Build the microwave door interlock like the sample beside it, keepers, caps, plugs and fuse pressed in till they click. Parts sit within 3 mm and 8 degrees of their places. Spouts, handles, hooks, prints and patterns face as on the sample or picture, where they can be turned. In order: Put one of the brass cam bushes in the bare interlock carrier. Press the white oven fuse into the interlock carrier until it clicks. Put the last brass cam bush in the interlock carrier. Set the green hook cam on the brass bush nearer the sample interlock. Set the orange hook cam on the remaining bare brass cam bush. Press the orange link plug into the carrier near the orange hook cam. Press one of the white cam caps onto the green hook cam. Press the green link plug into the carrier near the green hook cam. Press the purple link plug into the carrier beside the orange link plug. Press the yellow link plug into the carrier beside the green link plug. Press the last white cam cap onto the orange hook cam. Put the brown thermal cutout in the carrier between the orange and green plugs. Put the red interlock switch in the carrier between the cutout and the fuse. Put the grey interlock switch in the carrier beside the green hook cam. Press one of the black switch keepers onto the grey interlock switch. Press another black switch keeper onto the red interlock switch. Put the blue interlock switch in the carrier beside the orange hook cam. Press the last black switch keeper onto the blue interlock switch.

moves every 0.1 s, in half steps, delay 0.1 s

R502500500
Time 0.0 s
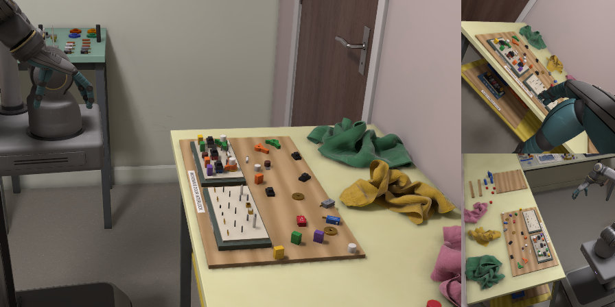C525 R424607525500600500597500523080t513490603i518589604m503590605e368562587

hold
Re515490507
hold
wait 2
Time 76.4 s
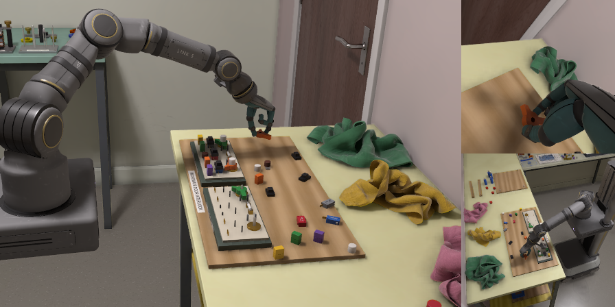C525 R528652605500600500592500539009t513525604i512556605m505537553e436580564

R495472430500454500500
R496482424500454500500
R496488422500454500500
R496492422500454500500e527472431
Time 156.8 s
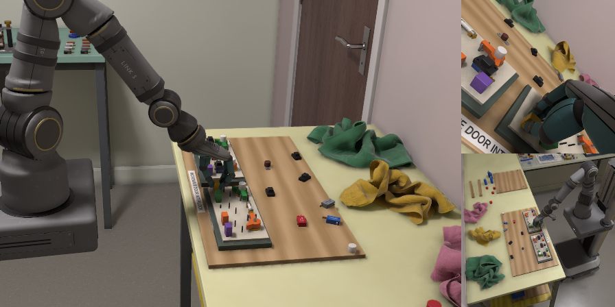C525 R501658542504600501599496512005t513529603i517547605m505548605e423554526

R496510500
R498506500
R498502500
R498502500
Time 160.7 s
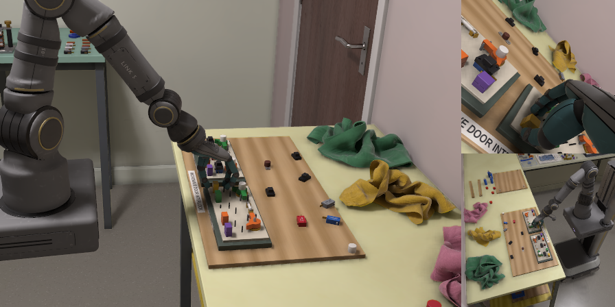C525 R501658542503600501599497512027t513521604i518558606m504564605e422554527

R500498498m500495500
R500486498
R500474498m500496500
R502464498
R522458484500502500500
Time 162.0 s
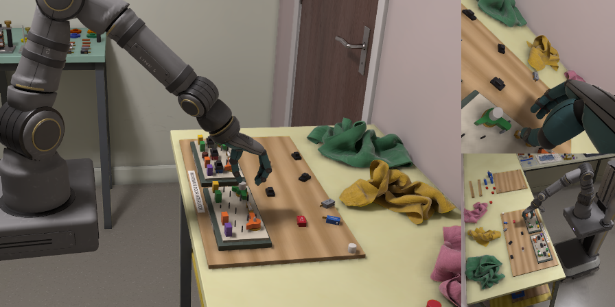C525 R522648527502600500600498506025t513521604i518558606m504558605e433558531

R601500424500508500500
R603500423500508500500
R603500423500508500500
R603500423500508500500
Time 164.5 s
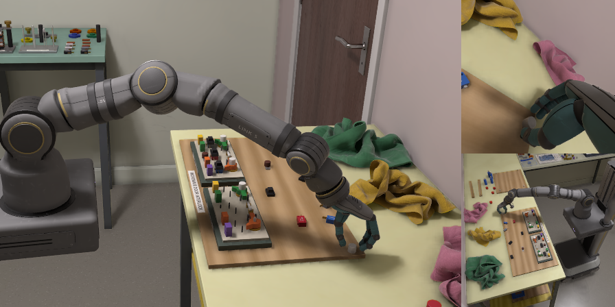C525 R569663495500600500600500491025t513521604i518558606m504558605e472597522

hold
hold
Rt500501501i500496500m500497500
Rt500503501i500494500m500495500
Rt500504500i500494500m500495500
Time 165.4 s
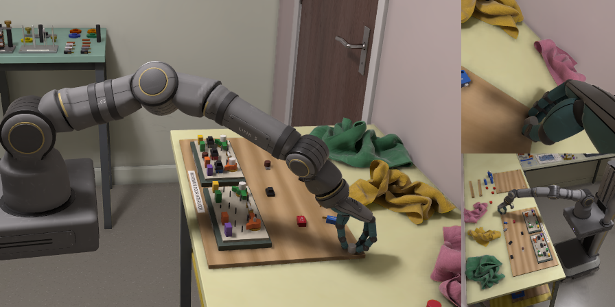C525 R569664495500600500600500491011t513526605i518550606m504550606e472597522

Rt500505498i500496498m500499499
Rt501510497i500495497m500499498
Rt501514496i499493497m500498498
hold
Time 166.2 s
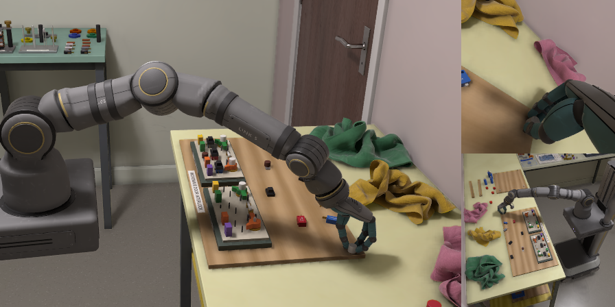C525 R569664495500600500600500491008t513528605i518547605m504550605e472597522

hold
hold
R500494500
R500488500
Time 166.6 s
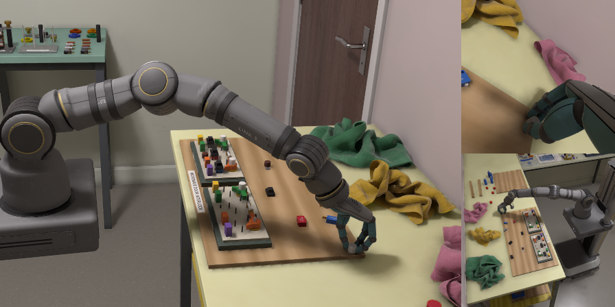C525 R569664495500600500600500491008t513528605i518547605m504550605e472597522

R500472500
R496456500
R482436504500494500500
R461426508500490500500
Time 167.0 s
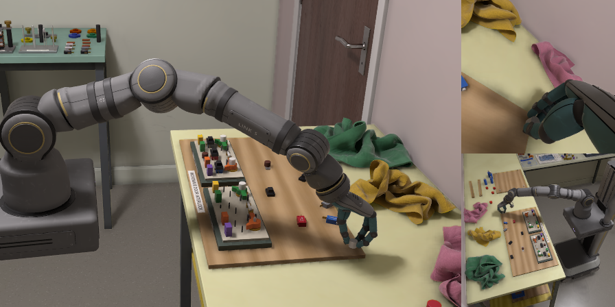C525 R569659495500600500600500491008t513528604i518547605m504550605e471593522

R429432517500488500500
R400450524500486500500
R382472530500486502500t501508497i499495498m500496498
R374488531500486502500t501510497i499494498e409406511
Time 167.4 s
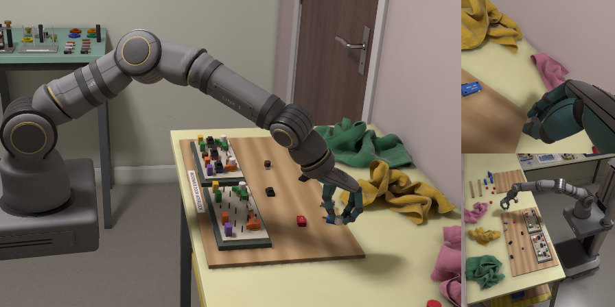C525 R556648498501600500600499499008t513528604i518547605m504550605e459575526

R375500533500486502500e408420501
R376506531500486502500m500495498e409430491
R386512528500486502500e418444482
R402518524500484502500t500510497
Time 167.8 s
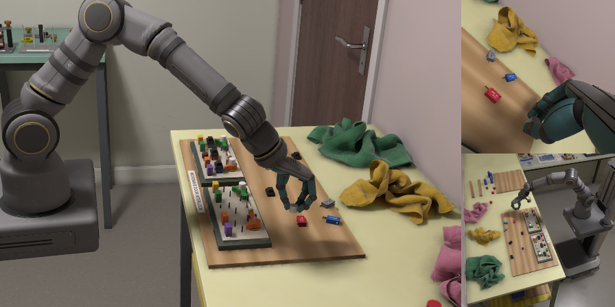C525 R534647504501600500600499507007t513528604i517547605m503550605e443562524

R427526517500486502500
R453530511500486502500
R476524504t500508497i500495498m501496498
Rt500507498i500496499m501497499
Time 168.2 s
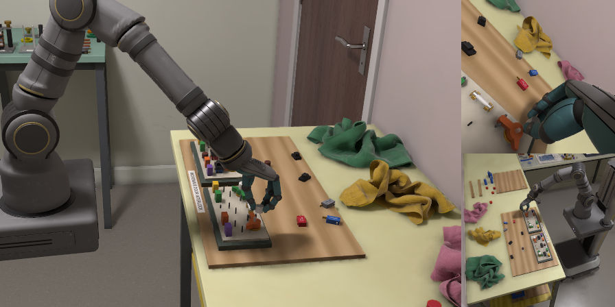C525 R522652507501600500599499516007t513528604i517547605m503550605e437558521

hold
hold
hold
R502502500
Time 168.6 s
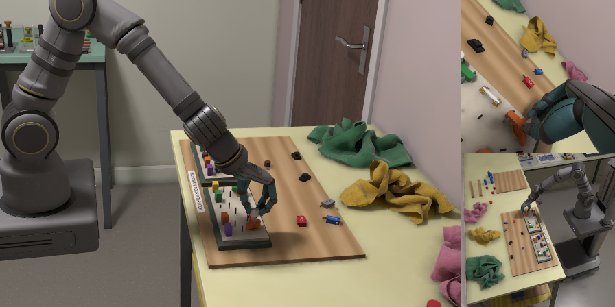C525 R521653507500600500599500517008t513528604i518547606m504550605e437559521

R502506500
R502508500
R502510500
R500510500
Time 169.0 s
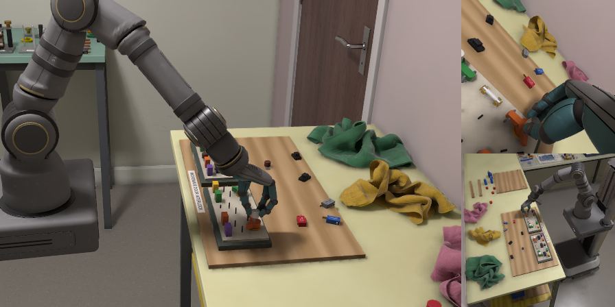C525 R521654507500600500599500517008t513528604i518547606m504550605e438559521

R500508500
hold
hold
hold
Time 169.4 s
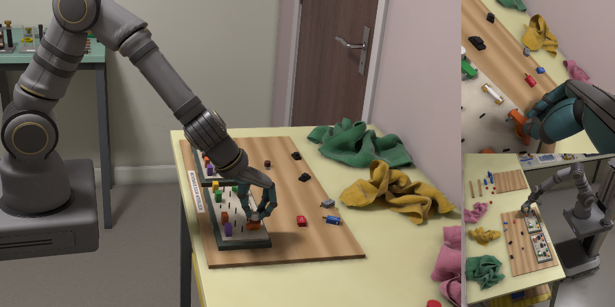C525 R521655507500600500599500517008t513528604i518547606m504550605e439559521

R502504500
R500506500
hold
hold
hold
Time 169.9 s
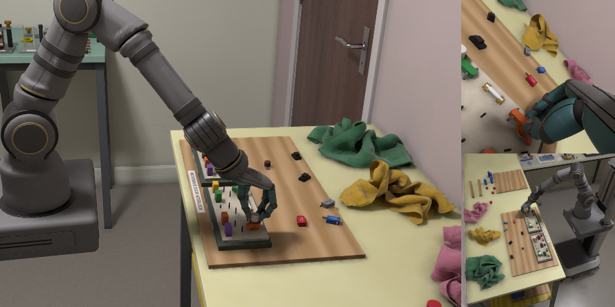C525 R521656507500600500599500517008t513528604i518547605m504550605e439559521

Rt500504499i500498499m500498499
Rt500499500i500499500m500499500
Ri500501500m500501500
Rt500499500i500502500m500502500
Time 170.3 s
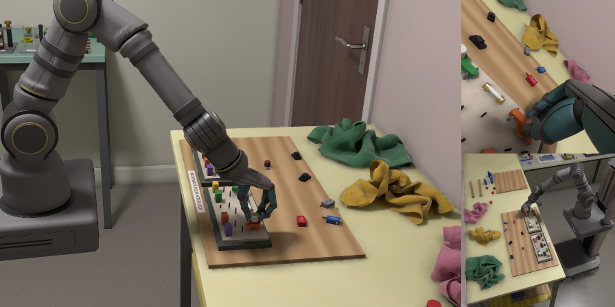C525 R521656507500600500599500517010t513526605i518547606m504550605e439559521

Rt500498500i500503500m500503500
Rt500497500i500503500m500503500
Rt500496500i500508500m500504500
Rt500498500i500506500
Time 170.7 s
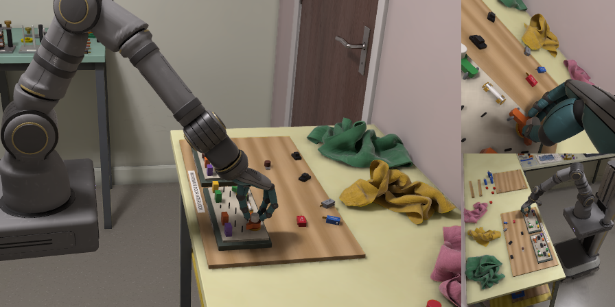C525 R521656507500600500599500517017t512523605i518552606m504554605e439559521

hold
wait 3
R502496498
R502486496
R502478496
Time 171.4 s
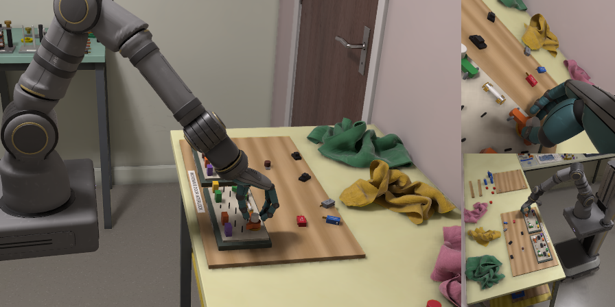C525 R521656507500600500599500516021t512523605i518556606m504556605e439559521

R502476496
R502482498
hold
hold
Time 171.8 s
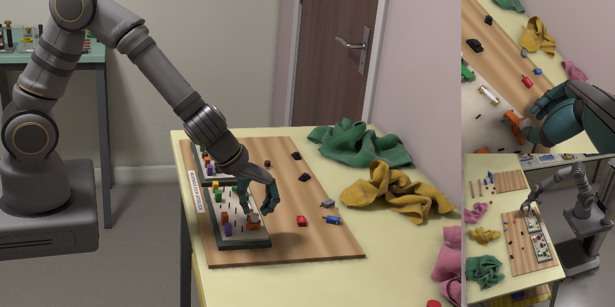C525 R521652506500600500599500517021t512523605i518556606m504556605e437558521

hold
Rt500504500i500496500m500497500
Rt500506500i500494500m500495500
Ri500494500m500495500
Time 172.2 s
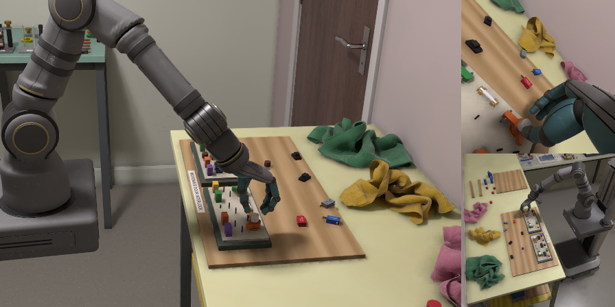C525 R521652506500600500599500517015t512525605i518553606m504554605e437558521

Rt500505500i500494500m500495500
Rt500505500i500494500m500495500
Rt500505500i500493500m500495500
Rt500505500i500494500m500495500
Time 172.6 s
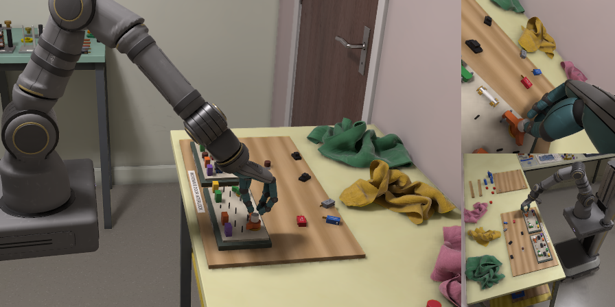C525 R521652506500600500599500517002t513531605i518546606m504547606e437558521

Rt500505500m500494500
Rt500502499i500497499m500499499
Rt501508497i499494498m500497498
R500502500t502514495i499490496m500496498
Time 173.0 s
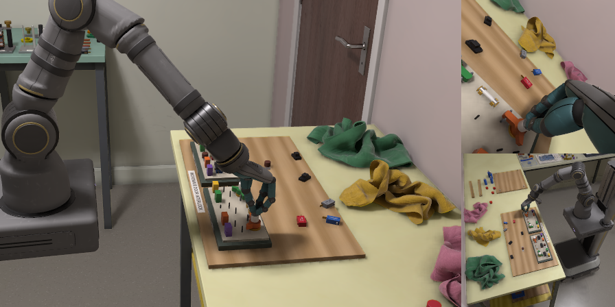C525 R521652506500600500599500517000t512535604i518542606m504543605e437558521

Rt502514495
Rt501504499i499496499m500499500
R500504498t501502499i498498499m500501500
R500508498
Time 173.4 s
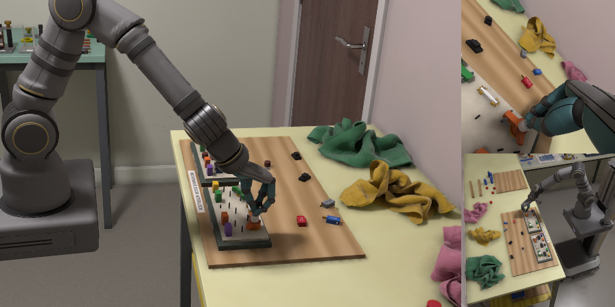C525 R521652506500600500599500517000t512536604i518542606m503542605e437558521

R502510498t501503499i500497499
R502510500t501503499m500499500
R502514500t502509497i499492497m500497499
R500516500t502516494i498489495m500495498
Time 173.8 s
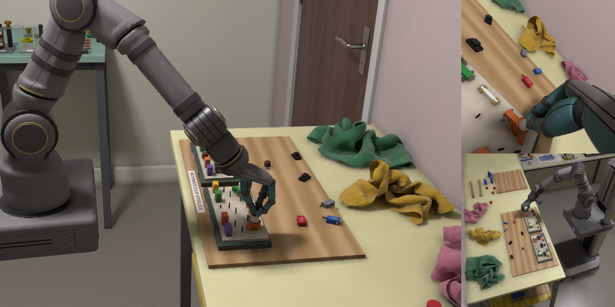C525 R521653506501600500599499516000t512535604i518542605m503542605e438559521

R500520500t503517493i498488495
R502522500
R504524498m501497498
R504528498
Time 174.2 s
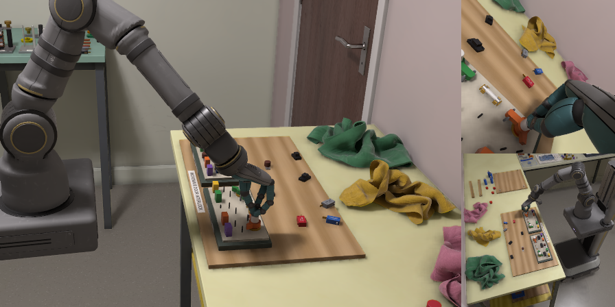C525 R521653507501600500599499516000t511536604i515542605m503541604e438559521

hold
hold
R504522498
R504516498
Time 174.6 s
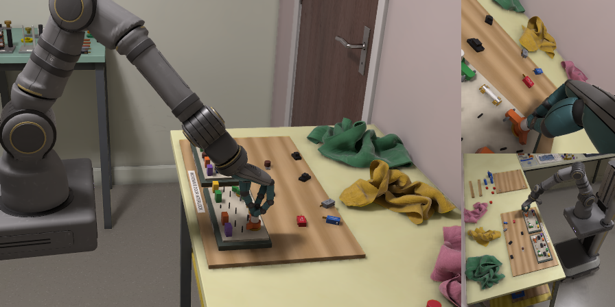C525 R521653507501600500599499516000t511537604i515542605m504541604e438559521

R504508498
R504502498
R504494498
R502490498
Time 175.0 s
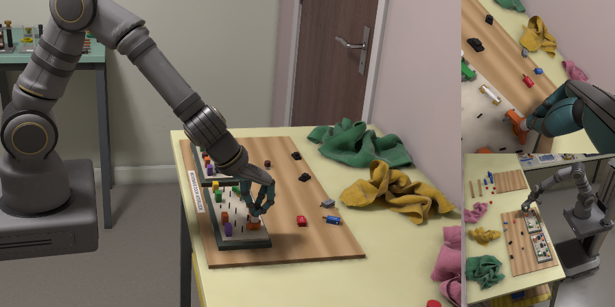C525 R521653506500600500599500517000t511536604i515541605m504541604e438559521

R502490498
hold
hold
hold
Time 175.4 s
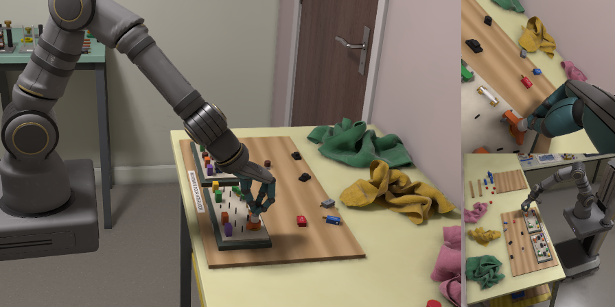C525 R521652506500600500599500517000t510536604i515541605m504541604e437558521

R500480500
R500466500t504513495i502490496m500498499
R500480500t503504498i503497499m500501500
R500506500t502501499i502499500m500501501
R502518500i501500500
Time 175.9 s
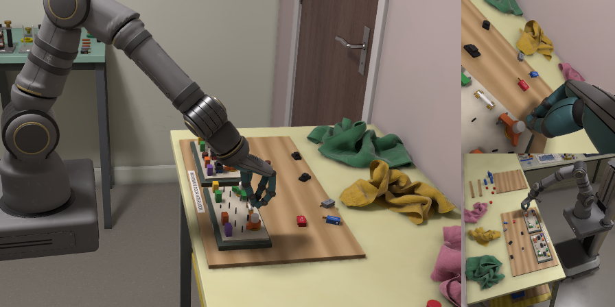C525 R521648506500600500599500517000t511535604i518540605m503542604e435558521

hold
hold
hold
Ri500501500
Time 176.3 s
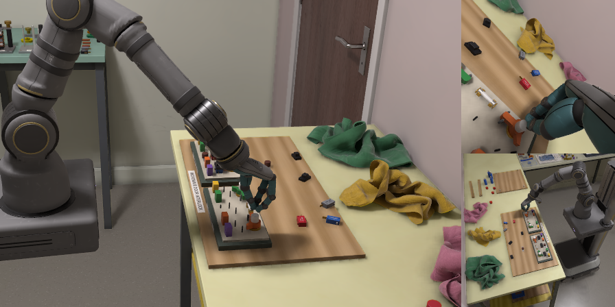C525 R521650506500600500599500516000t511534604i518540605m504542605e436558521

Rt501497500i501507502m500498497
Rt500484503i501522504m501491487
Rt498466502i499538502m501490471
Rt500462500i497540498m501496465
Rt502471497i496525497m501503473
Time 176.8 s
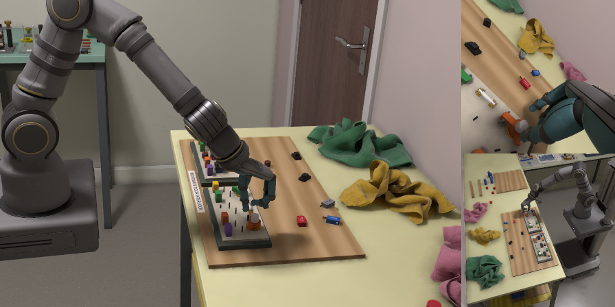C525 R521650506500600500599500516035t510506607i518575608m505532576e436558521

Rt502483496i496515495
hold
Rt500496499i498504498
Rt500499500m500500499
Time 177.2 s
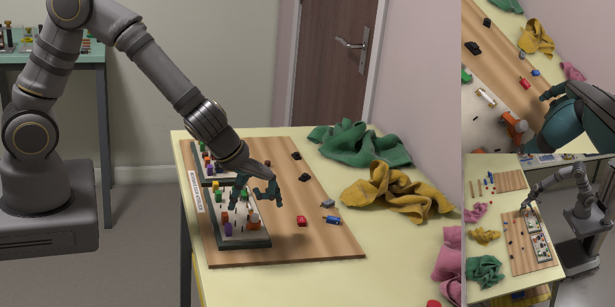C525 R521650506500600500599500517061t512489603i514589603m505536563e436558521

Ri499499501
Ri499499501
Ri499500500
R501498506500504500500t500504501i499490501
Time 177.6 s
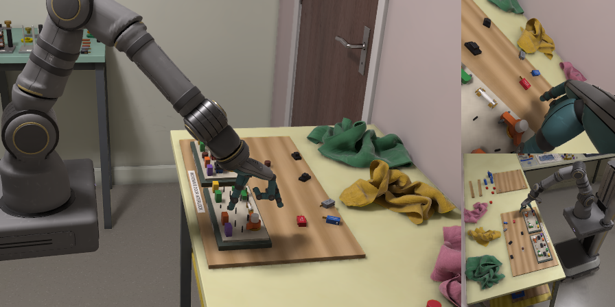C525 R521650506500600500599500517060t512489603i513589604m505536562e436558521

R502492520500516502500t500510501i500488501
R504488542500528502500t500511501i500489501
R509488567500534500500t500513500i500489500
R511490587500536500500t500512500i500488500
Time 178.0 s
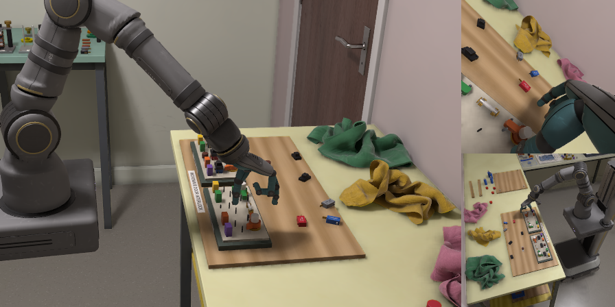C525 R522649513499600500600501503041t512501605i512574606m505536562e434557525

R512494601500538500500t500512500i500489500e487520608
R515496609500538500500t500512500i500489500e484538636
R516496615500538498500t500510500i500495500
R516496617500538498500t500505500i500497500
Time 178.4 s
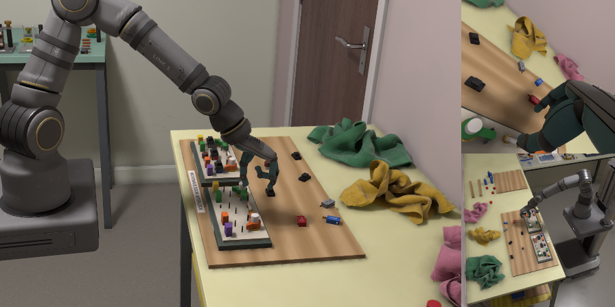C525 R524648531499600500598501480020t512515605i512561606m505536562e431563546

R514496615500538498500i501494499
R514498615500538498500t500499500i500498500
R513500613500538498500t500501500i500499500
R513502613500538500500t501508499i501493499m500500499
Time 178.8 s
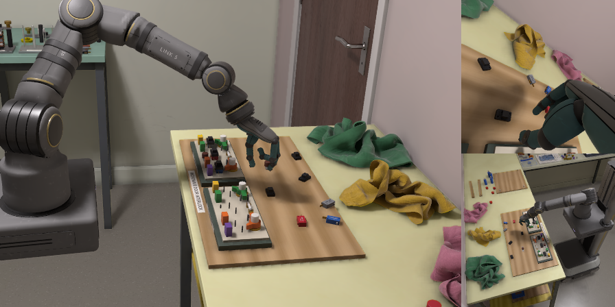C525 R527647551500600500591500458018t512517605i513558605m505536562e427579567

R513502613502538500500t500504500i500499500m500501500
R513506611502538500500t500506499i500494499
R513512607502536500500t500499500i499503500m500500501
R512522597500536500500
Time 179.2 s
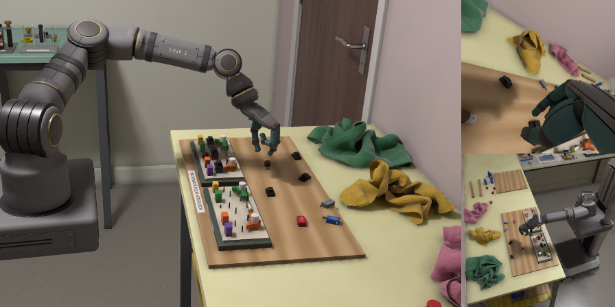C525 R529648572500600500579500439010t513523604i513554605m506537562e429594575

R510534581500536500500
R508542559502538500500
R506544536502538500500
R504536518502532500500
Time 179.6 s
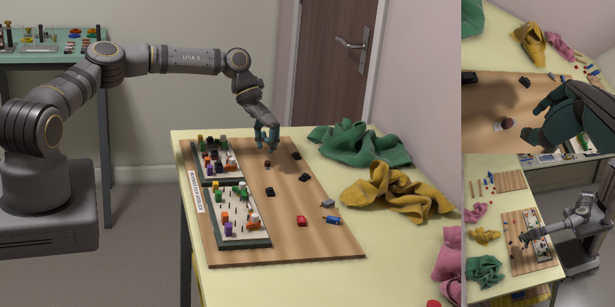C525 R530655584500600500563500422013t513521604i513557605m506536563e438605575

R501522506502520500500
hold
hold
hold
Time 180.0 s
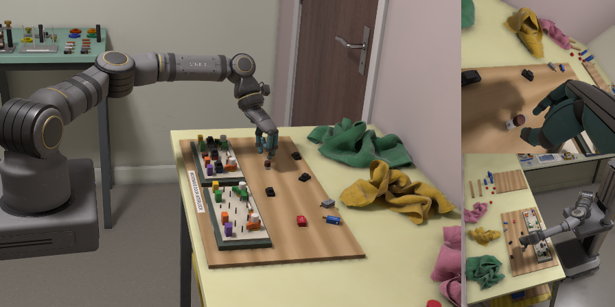C525 R530658585500600500556500417013t513521604i513557605m506536563e441608574

hold
hold
R502498498
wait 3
R508508499500494500500
R514518501500486500500
R512524499
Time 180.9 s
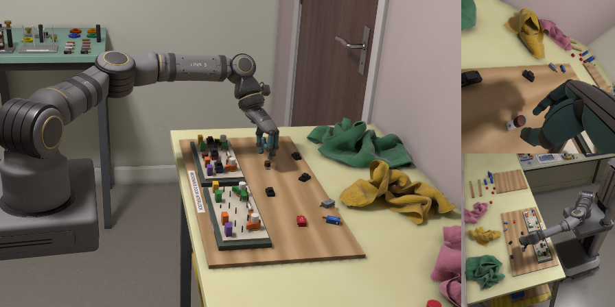C525 R531659585500600500558500419013t513521604i513557605m506536563e441608574

R506522497
R502520498500498500500
R502520498
hold
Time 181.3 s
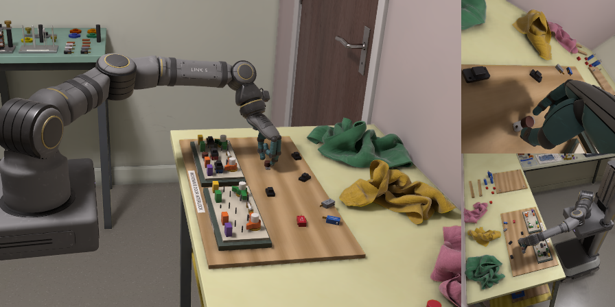C525 R532663585500600500561500421013t513521604i513557605m506536563e442610574

R500506498
hold
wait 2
Rt500505500i500497500
hold
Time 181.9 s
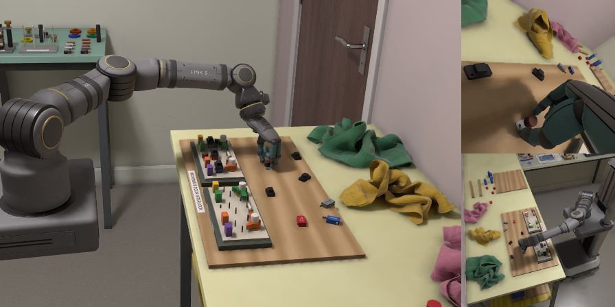C525 R532664585500600500561500421012t513522604i513557605m506536563e441610574

Ri500496500
Rt500504500i500496500
hold
Rt500503500i501496500
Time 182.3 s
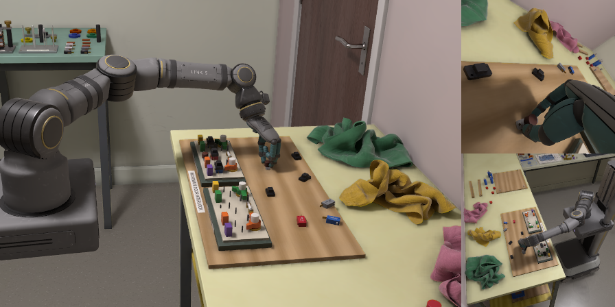C525 R532664585500600500561500421005t513526604i513553605m506536563e441610574

Rt500501500i500499500
Rt500505498i501495498m500500498
Rt501506498i501494498m500500497
Rt500507498i501493498
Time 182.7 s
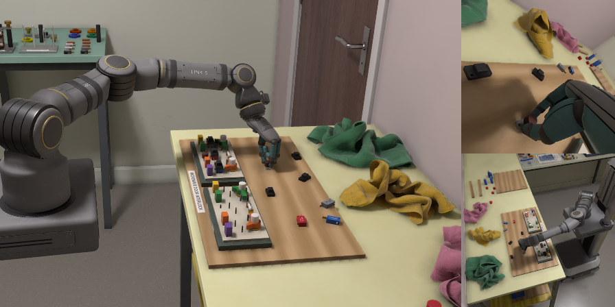C525 R532664585500600500561500421004t513527604i513552605m506536561e441610574

Rm500500497
Rm500500497
Rt501507498
Rm500500497
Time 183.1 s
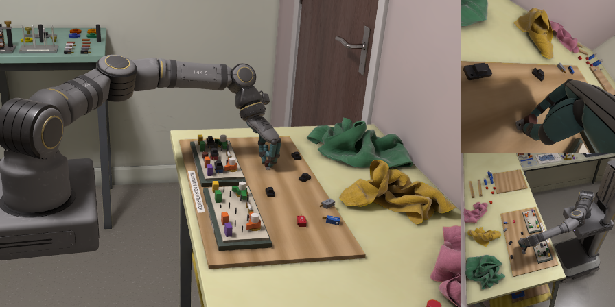C525 R532664585500600500561500421004t513527604i513551605m506537558e441610574

Ri501493498
Rm500500497
R502496498
R502492498
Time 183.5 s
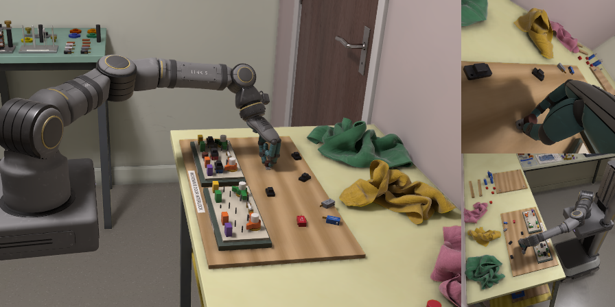C525 R532664585500600500561500421004t513528604i513551605m506537555e442610574

R500480498m500501498
R500464498e500490500
R495444488e488480503
R489428471500496500500
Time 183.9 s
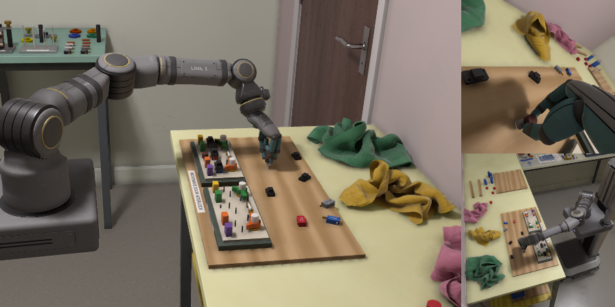C525 R532659585500600500561500421004t513528604i513551605m506538553e441608574

R476426444
R465440415500494500500
R455464394500494502500
R448482381498494502500
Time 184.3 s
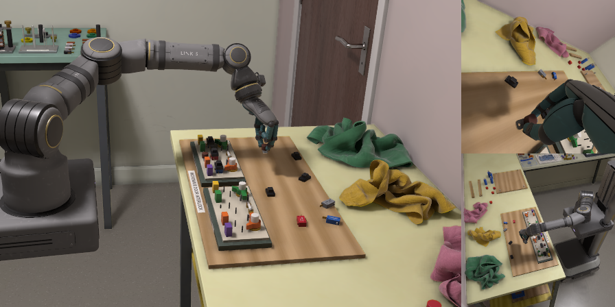C525 R527648572500600501564500423004t513528604i513551605m506538553e431598576

R445494377498494500500
R447498377498494500500e445456495
R447500377
R449500376498496500500
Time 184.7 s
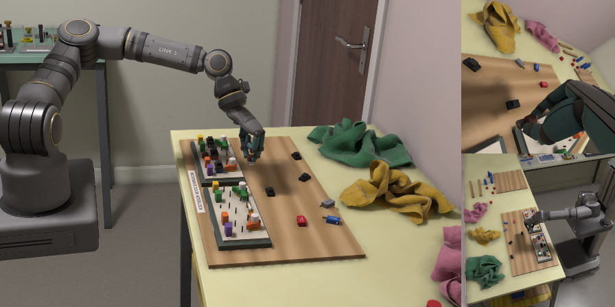C525 R517647551500600500567500425004t513528604i513551605m506538553e420589575

R448504379500494500500
R448506379500494502500
R452516386500494502500
R458526402498496502500
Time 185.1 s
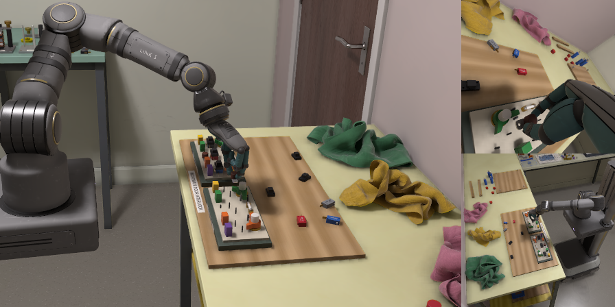C525 R508648529500600501569501428004t513528604i513551605m506538553e417579569

R471538429498496500500
R484544459
R494538482
R500524496
